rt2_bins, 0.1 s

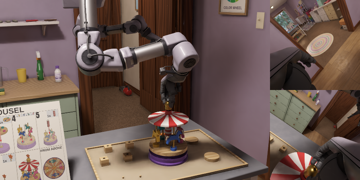R 317 -284 236, 0 0 -100, -26 97 0, 25, tips 15 26 125, 22 67 125, 5 66 125, -11 40 66, -27 37 59. L 359 351 311, 7 0 -100, -100 -2 -7, 96, tips 15 12 123, 26 -105 124, 5 -106 125, -16 -106 122, -40 -102 103. Base. Camera 140 -1402 612, 4 96 -28, 100 -5 -2

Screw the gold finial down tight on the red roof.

0 128 128 128 128 128 127 189 128 128 128 128 127 128 128 129 128 128 128 128 128 128 128 128 128 128 128 128 128 0 128 128 128 128 128 128 128 128 128 128 128 128 128 128 128 128 128 128
